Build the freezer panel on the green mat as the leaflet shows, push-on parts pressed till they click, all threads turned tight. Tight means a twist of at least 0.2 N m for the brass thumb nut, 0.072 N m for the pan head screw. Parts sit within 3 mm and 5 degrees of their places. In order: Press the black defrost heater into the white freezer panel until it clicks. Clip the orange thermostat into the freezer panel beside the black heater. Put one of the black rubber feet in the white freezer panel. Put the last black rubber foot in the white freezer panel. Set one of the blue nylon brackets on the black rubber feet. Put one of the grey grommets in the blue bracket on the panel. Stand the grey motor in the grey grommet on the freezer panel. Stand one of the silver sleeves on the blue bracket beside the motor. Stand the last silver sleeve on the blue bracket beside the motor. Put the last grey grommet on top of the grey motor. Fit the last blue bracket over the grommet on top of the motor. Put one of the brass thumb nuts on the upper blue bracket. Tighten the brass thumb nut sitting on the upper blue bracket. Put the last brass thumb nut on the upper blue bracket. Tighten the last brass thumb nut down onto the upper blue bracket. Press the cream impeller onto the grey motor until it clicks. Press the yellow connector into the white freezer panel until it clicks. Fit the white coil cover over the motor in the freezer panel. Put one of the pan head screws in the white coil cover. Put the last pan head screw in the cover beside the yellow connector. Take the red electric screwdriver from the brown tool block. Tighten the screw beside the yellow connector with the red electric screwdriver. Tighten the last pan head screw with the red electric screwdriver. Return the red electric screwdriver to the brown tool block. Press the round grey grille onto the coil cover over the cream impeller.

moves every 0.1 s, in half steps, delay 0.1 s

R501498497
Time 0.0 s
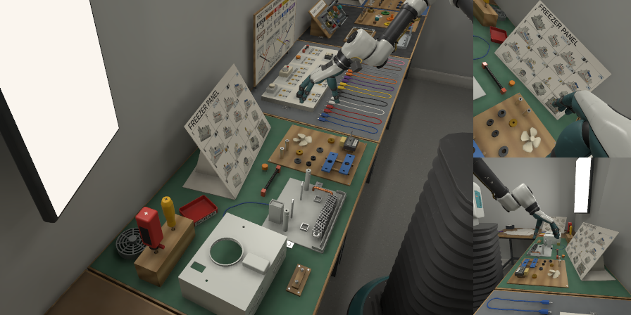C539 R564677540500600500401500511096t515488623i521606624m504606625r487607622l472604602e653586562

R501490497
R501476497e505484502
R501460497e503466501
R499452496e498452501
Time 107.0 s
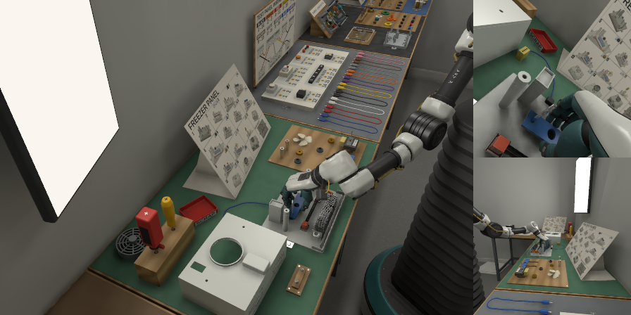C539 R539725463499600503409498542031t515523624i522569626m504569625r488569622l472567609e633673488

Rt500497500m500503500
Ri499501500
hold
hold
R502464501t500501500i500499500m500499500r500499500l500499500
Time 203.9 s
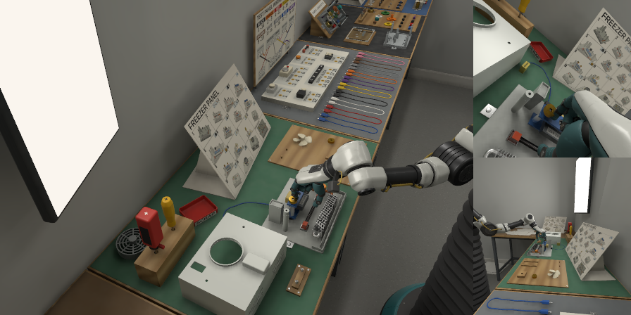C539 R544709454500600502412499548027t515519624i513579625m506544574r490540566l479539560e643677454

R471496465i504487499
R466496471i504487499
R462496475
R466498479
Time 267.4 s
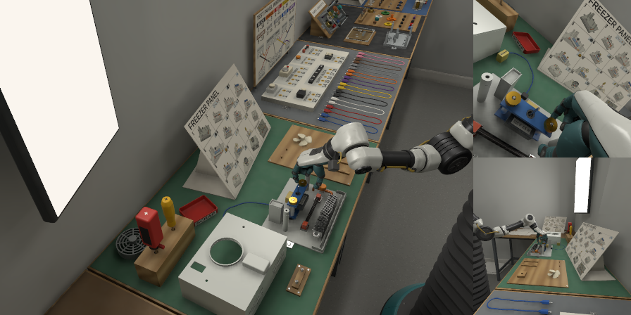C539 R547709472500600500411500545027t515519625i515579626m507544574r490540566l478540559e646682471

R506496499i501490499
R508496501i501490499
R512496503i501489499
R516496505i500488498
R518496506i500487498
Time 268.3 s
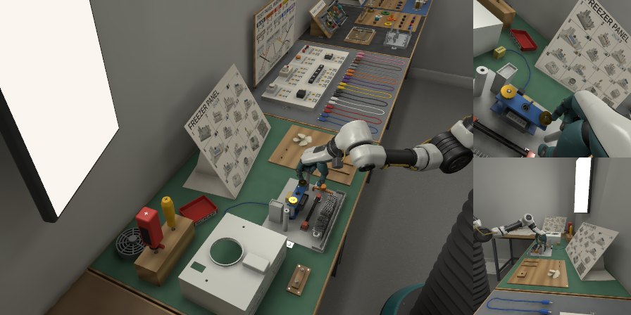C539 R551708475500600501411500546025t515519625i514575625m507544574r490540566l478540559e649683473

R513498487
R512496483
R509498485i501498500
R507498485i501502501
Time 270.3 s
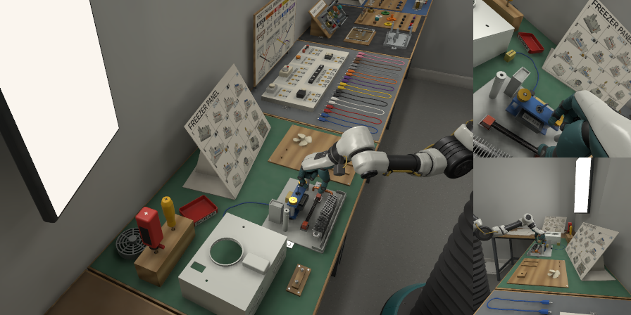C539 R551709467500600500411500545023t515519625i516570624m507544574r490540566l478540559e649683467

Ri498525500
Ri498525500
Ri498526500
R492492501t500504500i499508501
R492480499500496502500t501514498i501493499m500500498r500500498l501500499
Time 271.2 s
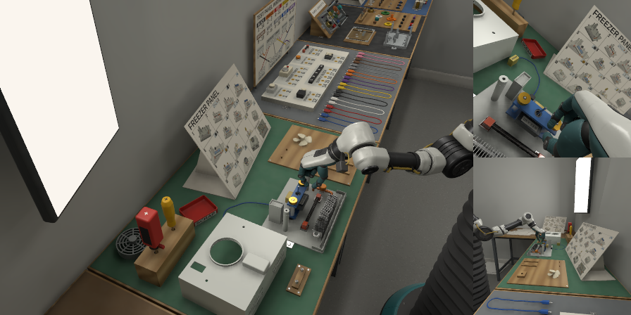C539 R548706469498600500405498531000t516542619i517553621m507544572r490540564l479540557e648683474

R475492534503446512500i498516504l500500502
R484494521501466508500t500493502m500500501r500500501l500500501
hold
hold
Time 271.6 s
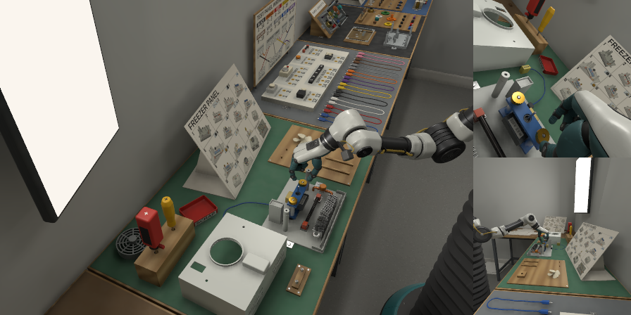C539 R543705475492600500400492501019t515523624i515570625m506544574r490540566l478539559e647681485

hold
hold
hold
R506506499
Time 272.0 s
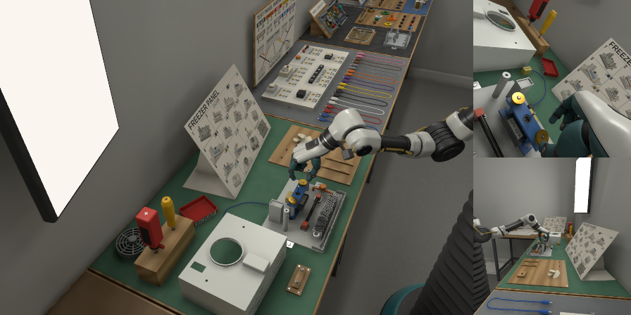C539 R543705474491600500400491501019t515523625i515570625m506544575r490540566l478539559e647682485

R508514497500500498500
R510520497
R508518497
hold
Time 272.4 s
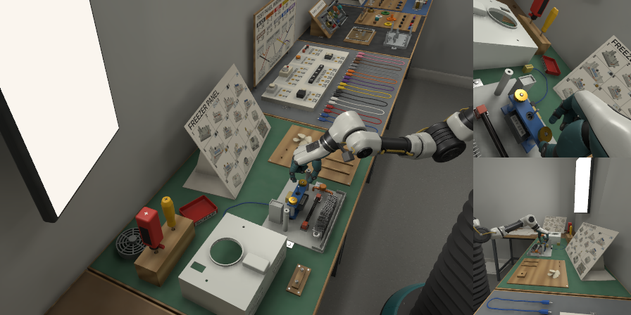C539 R544708474492600500400492501019t515523625i515570625m506544575r490540566l478539559e649682484

R504504498498500500500
hold
hold
hold
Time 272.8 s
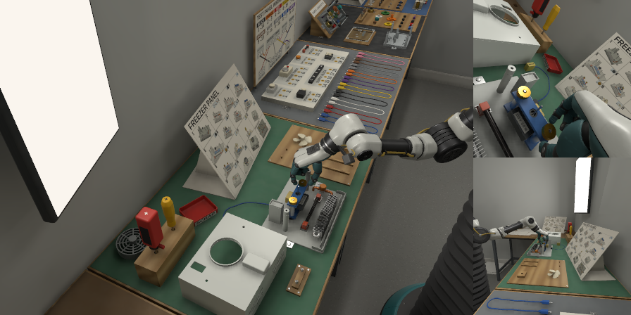C539 R544710474492600499400493501019t515523625i515570625m506544575r490540566l478539559e649683485

R500494496502500500500
hold
R500494496
hold
hold
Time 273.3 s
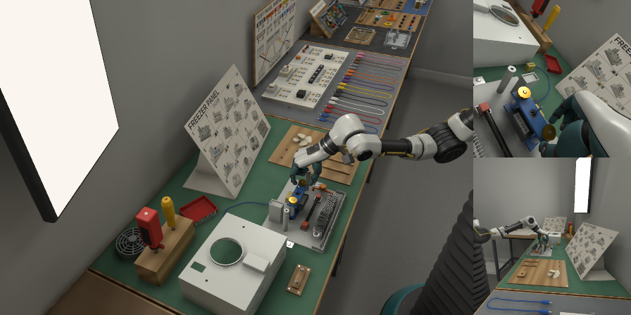C539 R544709474493600500400493501019t515523625i515570625m506544575r490540566l478539559e649682484

hold
Rt500506500i500496501
hold
Rt500506500i500495500
Rt500506500i500493500
Rt500501499i500493499
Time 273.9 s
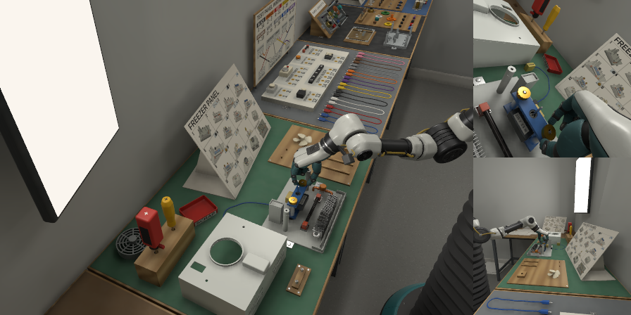C539 R544709474493600500400493501012t515528625i515566626m506544575r490540566l478539559e649682484

Rt500503499i500498499
Rt501518494i502484494m500500498r500500499l501500499
Rt503533487i505471487m500500497r500500497l501500497
Rt505543479i508462480
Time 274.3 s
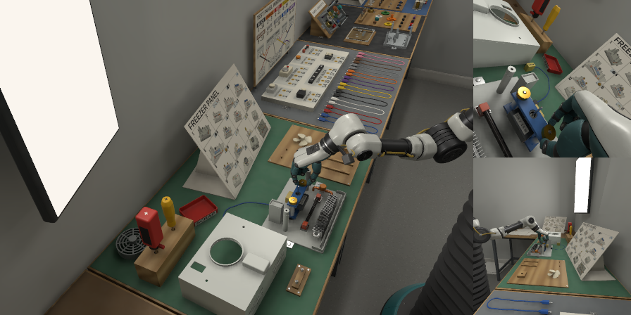C539 R544709474493600500400493501010t515528625i515563625m506544574r490540566l479539559e649682484

Rm500500497r500500497
Ri506462479m500500497r500500497l501500498
Rm500500497l501501498
Rm500500497r500500497l500501498
Rm500500497r500500497l500500498
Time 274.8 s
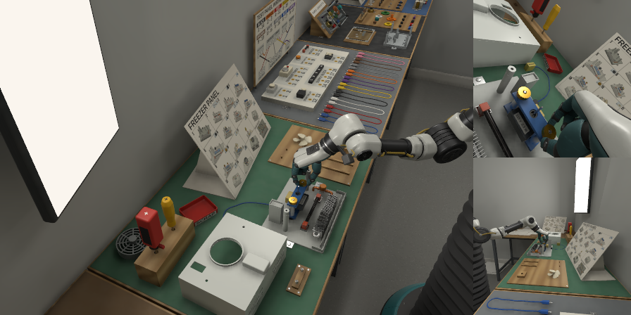C539 R544709474493600500400493501009t515530624i516563625m506544569r490540561l479540555e649682484

hold
Rm500500497r500501497l500501498
R500494498
hold
Rt506542479m500501498r500501499l500501499
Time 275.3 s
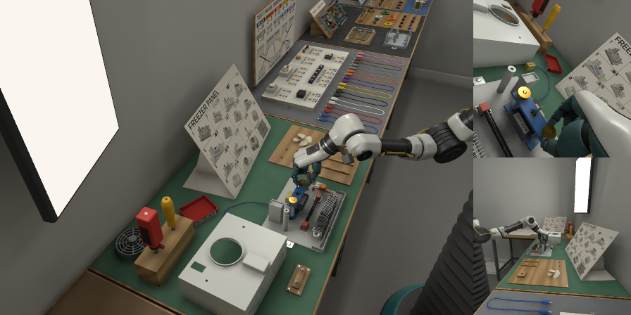C539 R544709474493600500400493501009t515530625i516562625m506545564r490541557l478541552e649682484

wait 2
R500494498502516502500i507463480m500500499r499501499
R500494498502532502500
R502494498500542502500
R502496500500542502500
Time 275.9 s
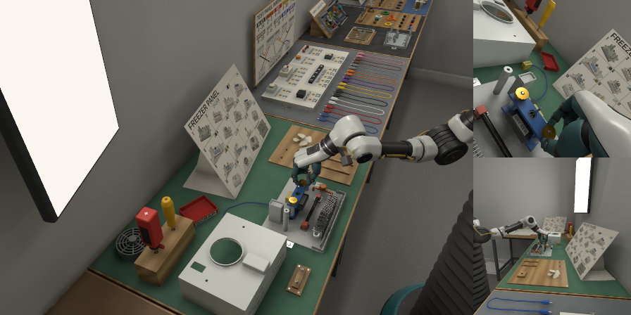C539 R544709474493600501401493514009t513530624i516562625m506545563r490542556l478542551e649683479

R502496500500542502500
R502494502502542500500t512541479r500501499
R502494502502544500500
R504496502502544500500
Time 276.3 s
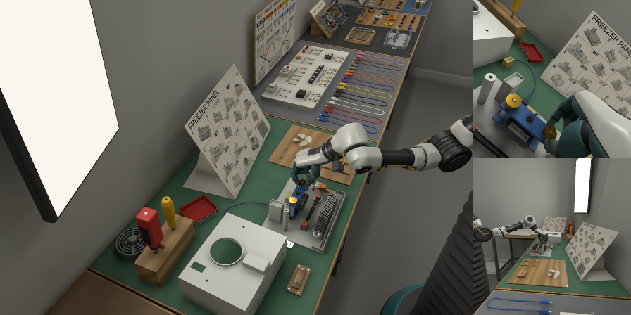C539 R544709473493600503409492540008t509531624i517562625m506545563r490542556l478542551e647682472

R504494502502544500500t515541479r500501500
R506494503502542500500
R506494503502534500500
R506496501500524500500
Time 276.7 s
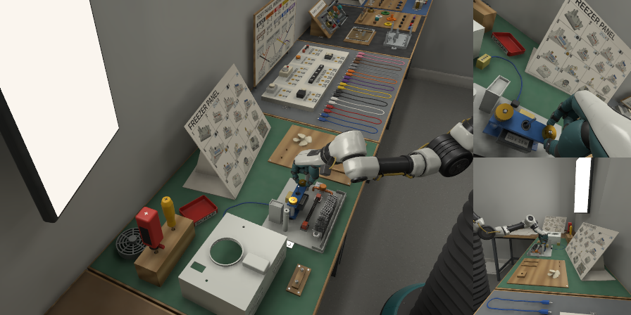C539 R544709474494600505423492563008t511531624i517562625m506545563r490543556l478542551e644680466

R506494503500516500500t515541479
R506496503500516500500
R506496503502516500500
R506494501502516500500
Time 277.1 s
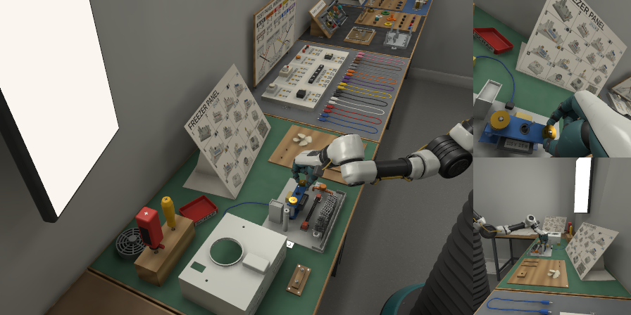C539 R544709474494600505430492571008t511530624i517562625m506545563r490543556l478542551e643679465

R506496501500516500500
R506496501500516498500t515542478i506464480
R506496501500516498500
R506496501502514500500
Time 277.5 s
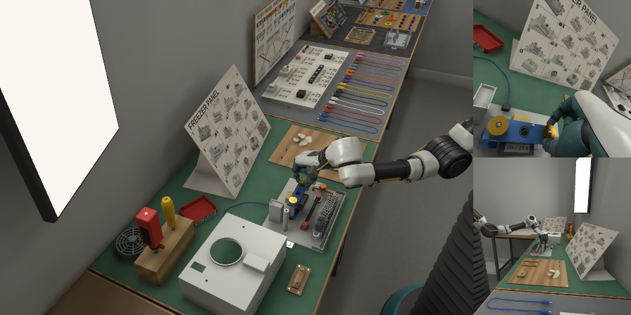C539 R544709474495600506437492577008t512530624i517562625m506545563r490543556l478542551e641678463

R506496501500516500500
R506496501500514500500
R508496503500512498500
R504496500500498500500t515542478
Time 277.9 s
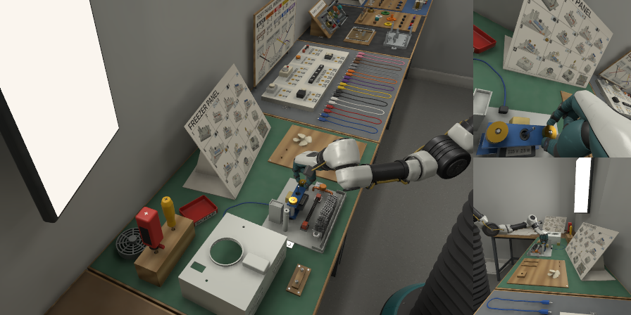C539 R544709473495600506443492582009t513530624i517562625m506545563r490543556l478542551e639677462

hold
hold
hold
hold
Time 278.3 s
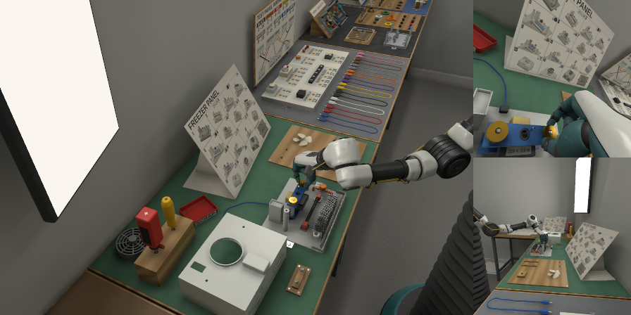C539 R544709473495600506441492581009t514530624i517562625m506545563r490543556l478542551e640677462

Rt512533485i504472487
Rt505512497i501490497
Rt500499500i500501500
Rt500497500i500503500
Rt500495500i500505500
Rt500492500i499509500m500499505r500498503l501498502
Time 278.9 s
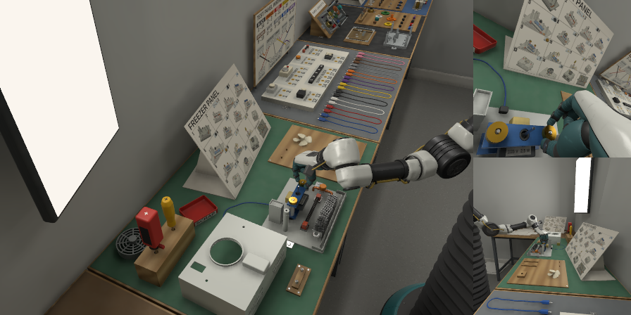C539 R544709474495600506442492581013t514527625i517565625m506545563r490543556l478542551e640677462

Rt501494500m500499506l500499503
Rt501498500i499503500m500500506r500498507l501498506
Ri499499500m500500506r500500504
Rm500500505r500500503l500500503
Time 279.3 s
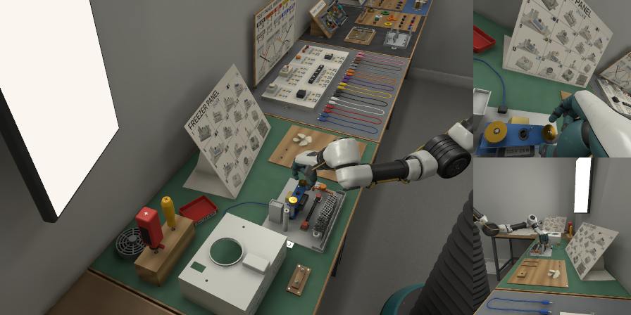C539 R544709474495600506442492581022t515522625i516572625m506544569r490541561l479540556e639677462

Rt500501500m500499504r500500502l500500502
Rm500500502r500500502l500500502
R502496498r500500502
Rm500500501r500500502
R502496498500486500500
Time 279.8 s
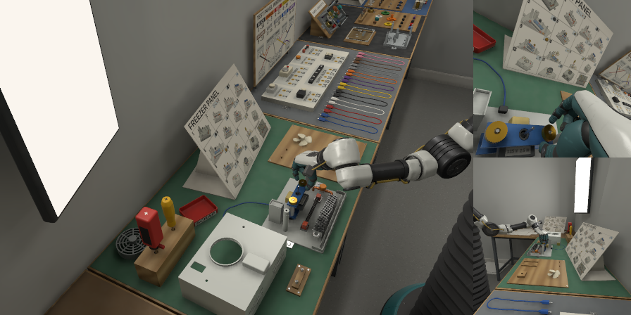C539 R544709474495600506442492581020t515523625i515571625m506544574r490541565l478539559e639677462

R504496498500458500500r500499501
R504496500500434500500
R506496503502424502500
R504496500500424502500
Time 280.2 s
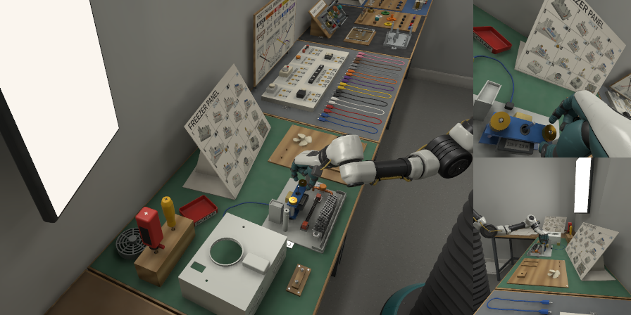C539 R544709474494600505421492561019t515523625i515571625m506543574r490540566l478539559e645681469

R504498500500422500500
R502496498500436500500
hold
R502496498500488502500
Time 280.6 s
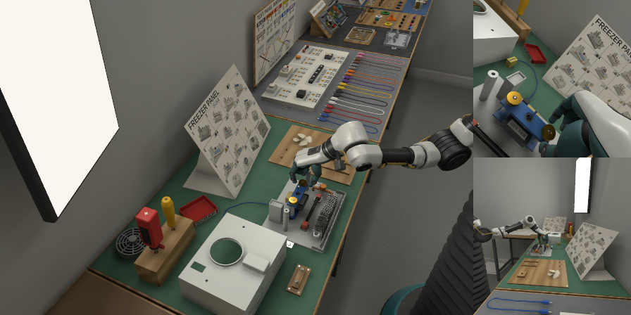C539 R544709474492600502402492520019t515523625i515571625m506543574r490540566l478539559e649683478

hold
R502496498500500500500
hold
hold
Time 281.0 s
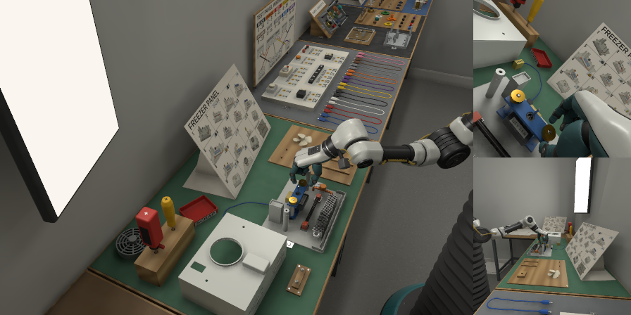C539 R544709474492600502402492518019t515523625i515571625m506543574r490540566l478539559e649683479

hold
hold
R502498500
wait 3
Rt500506500i500495500
hold
